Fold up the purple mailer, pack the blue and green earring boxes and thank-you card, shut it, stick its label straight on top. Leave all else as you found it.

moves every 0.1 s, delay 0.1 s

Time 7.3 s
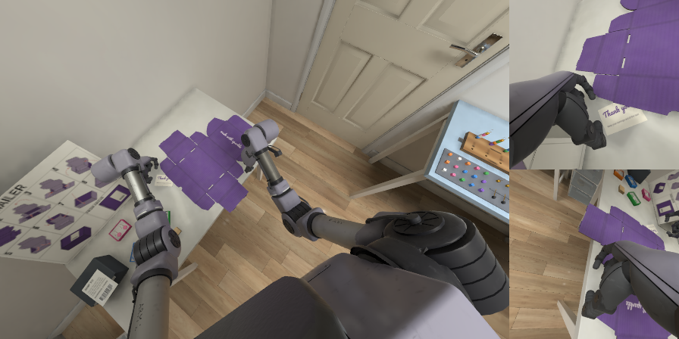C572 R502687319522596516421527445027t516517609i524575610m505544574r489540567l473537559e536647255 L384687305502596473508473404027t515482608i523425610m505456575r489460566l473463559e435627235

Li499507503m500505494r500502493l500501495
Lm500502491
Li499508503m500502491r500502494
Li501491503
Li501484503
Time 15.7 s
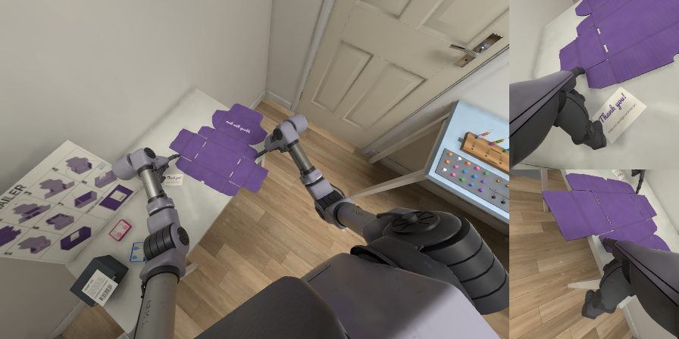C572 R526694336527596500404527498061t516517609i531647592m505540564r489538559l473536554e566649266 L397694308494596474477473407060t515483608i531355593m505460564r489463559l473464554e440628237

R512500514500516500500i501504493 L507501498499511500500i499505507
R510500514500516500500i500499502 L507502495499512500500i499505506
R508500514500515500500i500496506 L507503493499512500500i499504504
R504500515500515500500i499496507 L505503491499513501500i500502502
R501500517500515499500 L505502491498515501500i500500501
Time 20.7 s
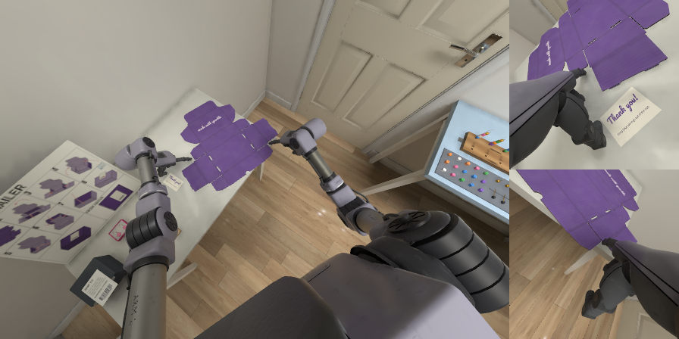C572 R541692336522596484422527556060t516517609i530643597m505540564r489538559l473536554e584648260 L400694312481596481433473431060t515483608i530356596m505460564r489463559l473464554e436614247

R500506500 Li500503503
Li500503504
Li500503504
R500501500i500499501 Li499504505
R499501500 L501501499i499504505
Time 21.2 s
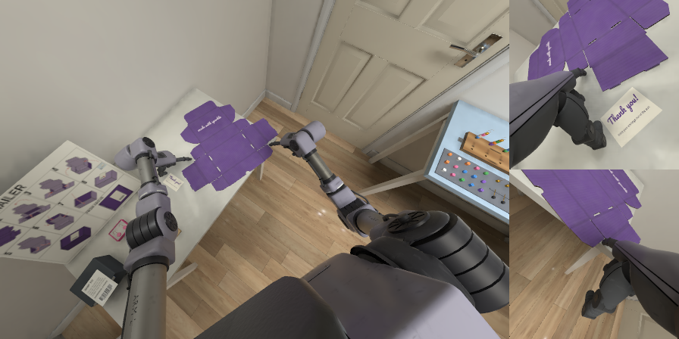C572 R541694336522596484422527556060t516517609i530644597m505540564r489538559l473536554e584648259 L400694312481596481433473431059t515483608i530357597m505460564r489463559l473464554e436615247

R496501502i500498502 L506501497499501500500i499504505
R493501504 L511502495499502500500i500503504
R493501507 L511503493i500501501
R496501508i500501500 L508503492i500499498
R497501511i500502499 L506503491i500496495
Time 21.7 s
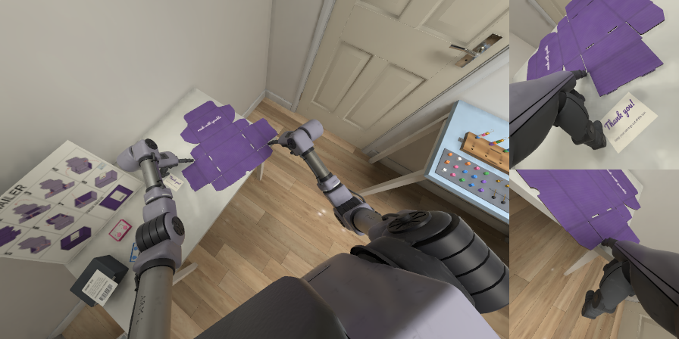C572 R539694338522596485422527556059t516517609i530642598m505540564r489538559l473536554e581649260 L403694311481596482432474431059t515483608i530358599m505460564r489463559l473464554e439620244

R496501513i500502498 L505502490i500497495
R494501515i500503496 L505501490
R493501516i501505493 L505501490i500499497
R490501516 L504501489i500499499
R488500516i501505493 L502500488i500500501
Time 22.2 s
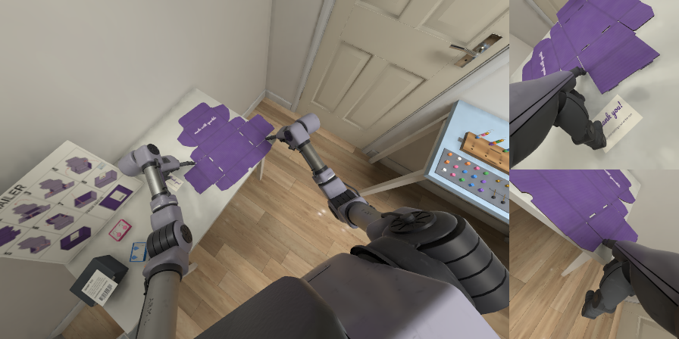C572 R536694345522596484422527556060t516517609i531645595m505540564r489538559l473536554e577648266 L405694306481596481432473432060t515483608i530357595m505460564r489463559l473464554e442627239

R486500514i501505493 L501500488i499504506
R486500513i501504493 L501501488i499505507
R486500512i500502497 L500501488
R487500510i500499502 L499501488
R488500508i500497505 L498501489
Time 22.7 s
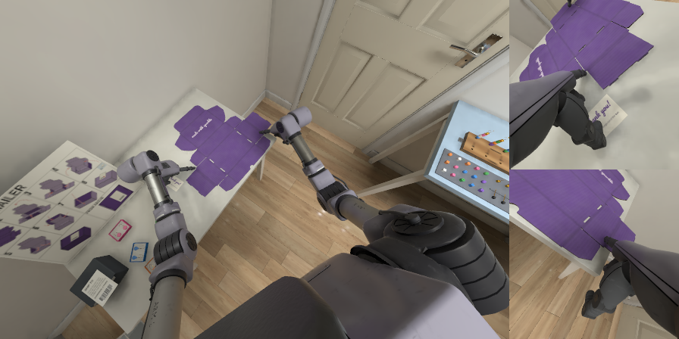C572 R529694352522596484422528556063t516517609i531650588m505540564r489538559l473536554e567646273 L406694300481596482432474432059t515483608i530358598m505460564r489463559l473464554e445632233

R490500507i499495506 L498502491i500502502
R494500504i500496505 L498502495i500498497
Ri500500499 Li501495493
Ri501505493 Li501496493
Ri501505493 L500500499
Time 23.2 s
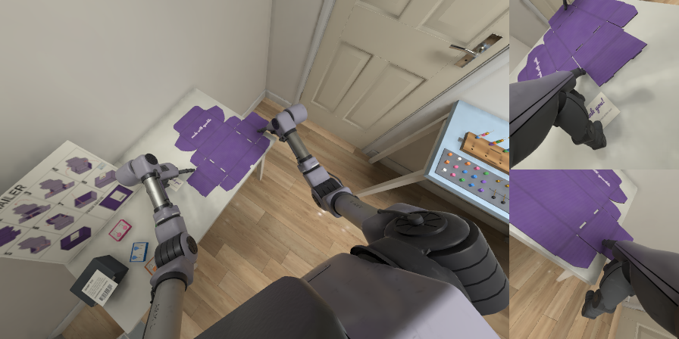C572 R526694355522596485421527556060t516517609i530644596m505540564r489538559l473536554e562645275 L405695298481596481432473432061t515483608i531354594m505460564r489463559l473464554e445634231

Ri501505493 Li500502501
R500499500i500502497 L500498500i500503505
R500491500i500497504 L500490500
R499483499i499496506 L502480501500501500500i500502503
R490480491501497503500i499495507 L514476510501505498500
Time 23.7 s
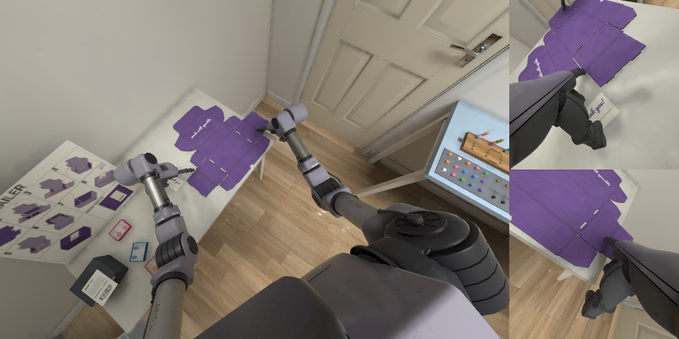C572 R526692355522596484422527556062t516517609i531648591m505540564r489538559l473536554e562645275 L405692297480596481432473432060t515483608i530356596m505460564r489463559l473464554e445634231

R480483480503494506500 L530478519503509495500
R470492469504492508500 L542482526505512492500
R465500463505491510500i500499501 L546488528505514492500
R461504461505490511500 L547490530505515492500
R462504462505490511500 L546491529505514492500
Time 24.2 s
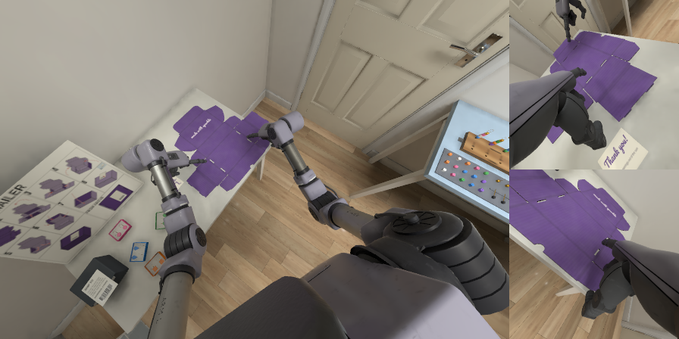C572 R512687342511599493413513547060t516517609i530643597m505540564r489538559l473536554e560649265 L424682309488599491418485446059t515483608i530357597m505460564r489463559l473464554e451631237

R464504464505490511500 L539492525505512493500
R467504466504491510500 L529494519504509494500
R472503471503492509500 L517497510502505496500
R477502478503494507500 L506499504
R487502487502496504500
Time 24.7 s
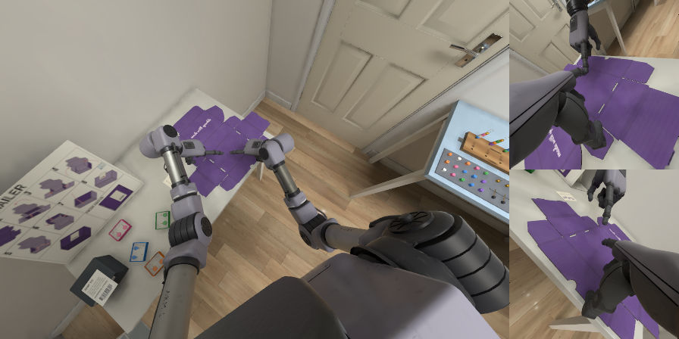C572 R494689325494600502406494533060t516517609i530643597m505540564r489538559l473536554e551652246 L439679319497600498409496459059t515483608i530357597m505460564r489463559l473464554e456625245

R495501495
hold
hold
hold
hold
